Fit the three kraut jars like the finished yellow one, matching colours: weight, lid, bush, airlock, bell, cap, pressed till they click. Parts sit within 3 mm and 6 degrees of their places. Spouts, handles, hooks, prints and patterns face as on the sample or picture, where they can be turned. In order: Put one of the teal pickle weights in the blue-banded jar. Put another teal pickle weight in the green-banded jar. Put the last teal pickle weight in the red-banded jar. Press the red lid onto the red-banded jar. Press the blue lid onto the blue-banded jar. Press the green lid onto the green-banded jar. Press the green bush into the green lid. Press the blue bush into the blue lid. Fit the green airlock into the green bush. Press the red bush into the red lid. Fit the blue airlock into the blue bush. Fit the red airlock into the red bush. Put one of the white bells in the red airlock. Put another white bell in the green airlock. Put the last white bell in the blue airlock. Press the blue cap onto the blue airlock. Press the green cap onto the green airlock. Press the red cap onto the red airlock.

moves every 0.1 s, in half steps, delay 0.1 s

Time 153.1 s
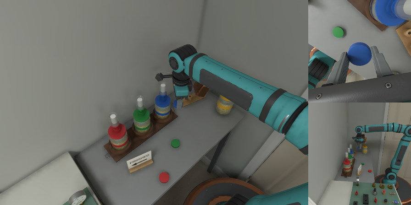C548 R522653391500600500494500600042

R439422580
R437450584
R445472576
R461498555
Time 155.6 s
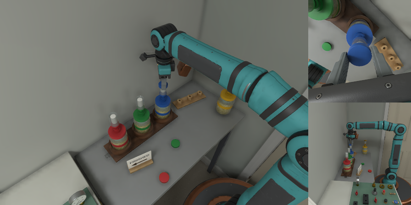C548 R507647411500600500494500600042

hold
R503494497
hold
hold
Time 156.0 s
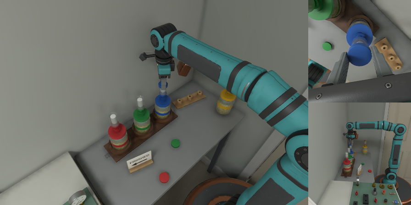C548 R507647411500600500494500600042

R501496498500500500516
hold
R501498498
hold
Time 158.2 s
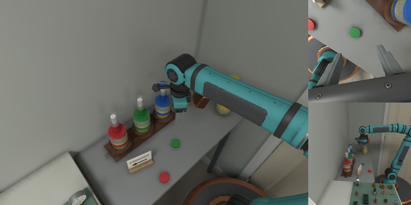C548 R520660372500600500494500600063

R510626478
R506624487
R503622493
R502614496
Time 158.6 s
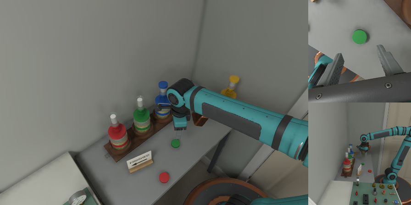C548 R521683369500600500494500600063

R503590499
R503562499
R503530499
hold
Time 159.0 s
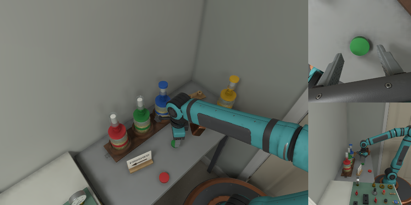C548 R522696369500600500494500600063

hold
hold
R500514500
R500530500
R500542500
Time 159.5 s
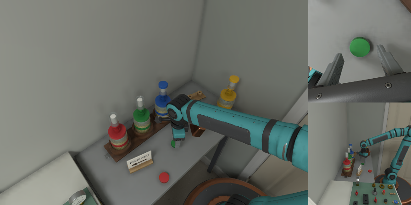C548 R522698369500600500494500600063

R501538498
R501524498
R501510498
hold
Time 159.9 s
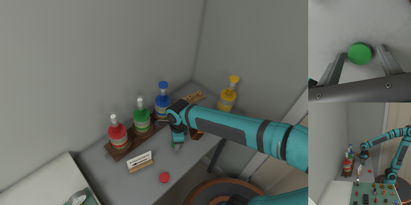C548 R521704369500600500494500600063

hold
R503498499500500500460
R503498499500500500460
R501498498500500500460
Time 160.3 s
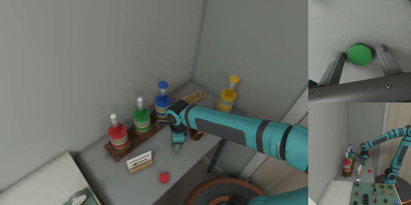C548 R521704369500600500494500600050

R500498500500500500490
R500498500500500500490
R502498501500500500490
R501498498
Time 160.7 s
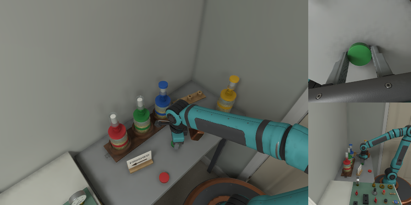C548 R521704369500600500494500600042

hold
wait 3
R503484499
R500466500
R496434500
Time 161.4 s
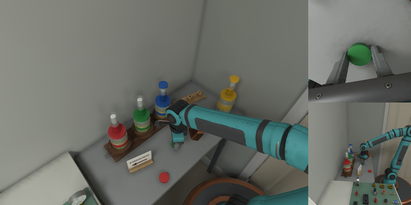C548 R521703369500600500494500600042

R488410501
R482390505
R477380507
R474376508
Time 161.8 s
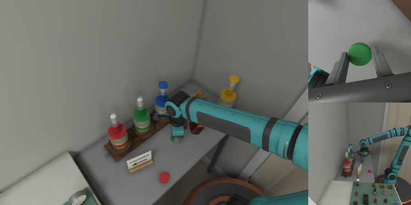C548 R519688370500600500494500600042

R473376508
R467378512
R460380515
R449386521
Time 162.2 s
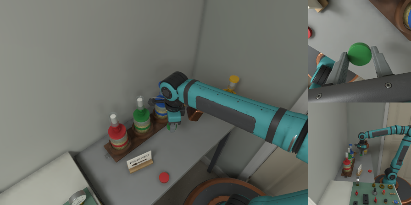C548 R514666372500600500494500600042

R440392526
R430402535
R421414542
R409428547
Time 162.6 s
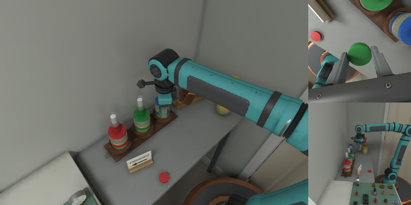C548 R503647377500600500494500600042

R405442552
R410460550
R425478541
R447498527
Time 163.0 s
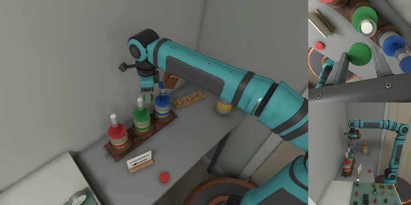C548 R487638386501600499494501600042

R469512515
R489514506
R497508503
hold
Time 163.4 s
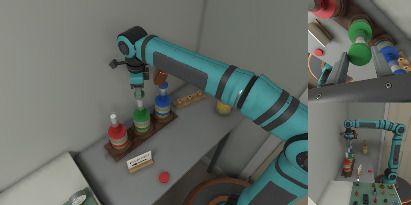C548 R481639388500600500494500600042

hold
hold
R503510499
R503522497
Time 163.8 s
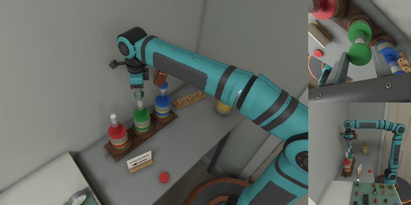C548 R481640389500600500494500600042

R503530497
R503530499
R501526498
R501526498
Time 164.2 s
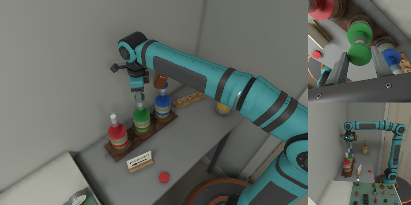C548 R481645389500600500494500600042

R501524498
R500526500
R500526500
R500526500
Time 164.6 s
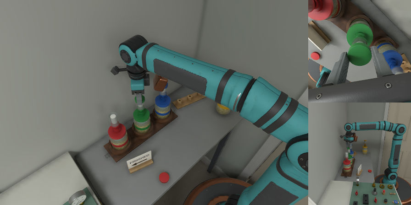C548 R482646388500600500494500600042

hold
hold
hold
R501508498
R501496498
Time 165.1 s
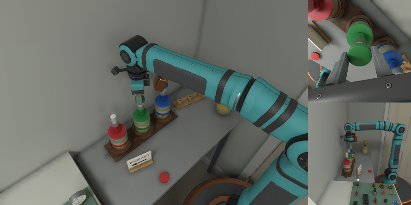C548 R481647389500600500494500600042

R501492498
hold
hold
R503496499502500501516
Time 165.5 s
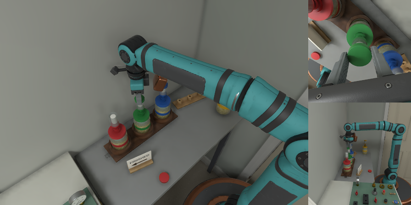C548 R481647389500600500494500600042

hold
R503498499
hold
hold
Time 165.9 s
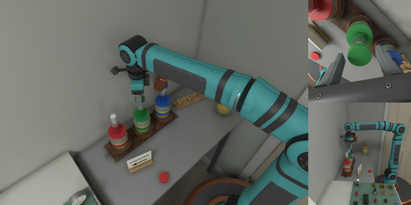C548 R481647389500600500494500600058

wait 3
R501484498
R502468496
R506452487
R511450474
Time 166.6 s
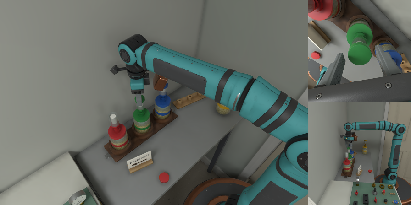C548 R481644388500600500494500600058

R523466449
R533488425
R543516403
R546534391
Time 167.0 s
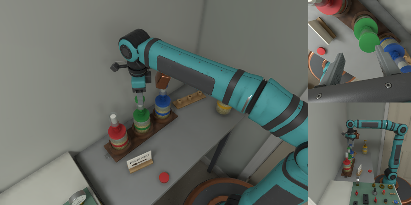C548 R485639379500600500494500600058

R546550389
R546556389498500499505
R547560392
R545564393
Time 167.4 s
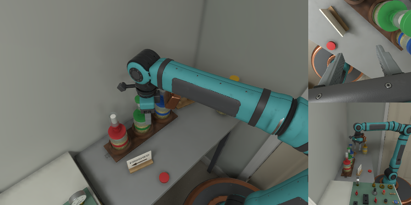C548 R493648360500600500494500600063

R543570397
R541578402
R539586412
R535596421
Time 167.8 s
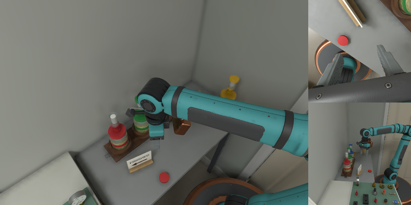C548 R500659344500600500494500600063

R530606432
R524614445
R518616460
R512612473
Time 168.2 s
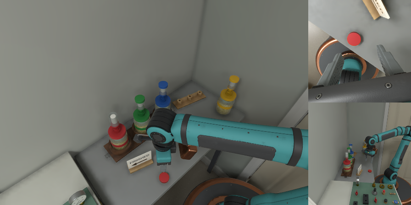C548 R506680331500600500494500600063

R507590484
R504562491
R502532496
hold
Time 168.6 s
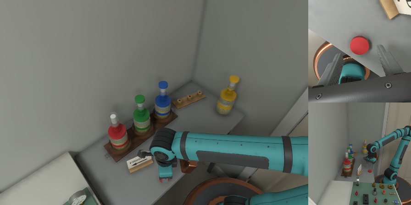C548 R507696328501600500494500600063

hold
hold
R503514499
R503530499
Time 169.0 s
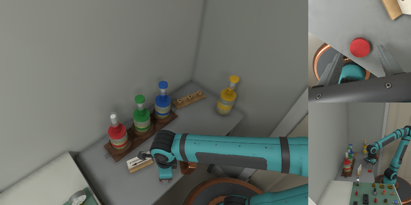C548 R507697328500600500494500600063

R503540499
R502538501
R500524500
hold
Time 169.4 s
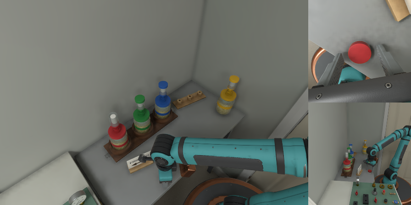C548 R507704328500600500494500600063

R501500498
hold
R503498499502500501460
R503498499502500501460
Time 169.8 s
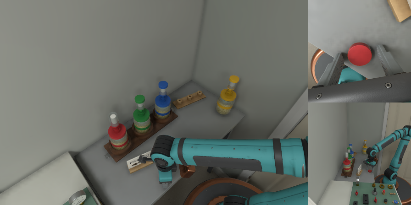C548 R507704328500600500494500600060

R501498498500500500460
R501498498500500500460
R500498500500500500490
R503498499500500500490
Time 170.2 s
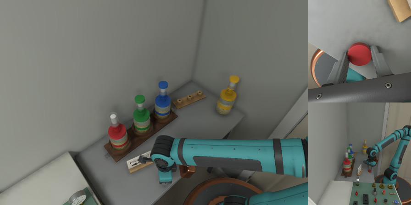C548 R507704328500600500494500600041

R503498499500500500490
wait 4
R501484498
R501466498
R500434500
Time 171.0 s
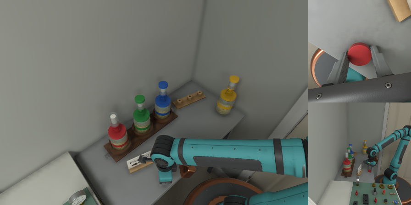C548 R507702328500600500494500600041

R499408502
R494386504
R488376508
R478376516
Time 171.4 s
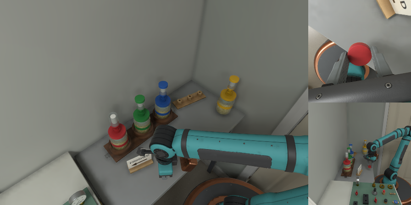C548 R506684329500600500494500600041

R467378525
R456386535
R447394542
R434404550
